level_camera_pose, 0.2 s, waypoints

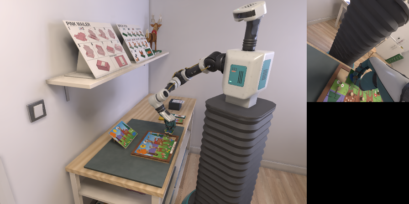R 117 631 1149, -1 100 -1, 92 1 -39, 4, tips 15 38 124, 24 57 126, 6 57 125, -10 42 59, -22 40 53. Base. Camera 742, 0 36 93, 100 -1 0
R529658537499600499592501461004t500500500i500500500m500500500r500500500l500500500 B500500500

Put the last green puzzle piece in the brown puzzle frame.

R535666541500600501594500465000t501507498i499498499m500497499r500501500l501500501
